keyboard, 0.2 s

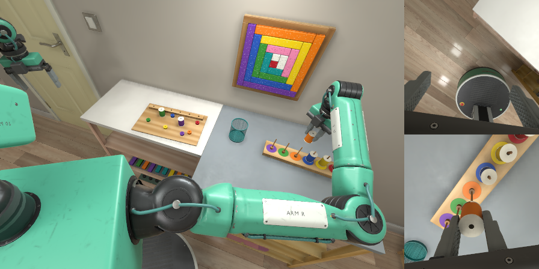R 451 569 470, 0 100 1, 41 1 -91, 30. L -625 457 614, 0 100 0, 98 0 17, 110. Base. Camera 753, 2 77 63, 100 -2 0

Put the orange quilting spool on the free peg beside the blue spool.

R> s1 x3
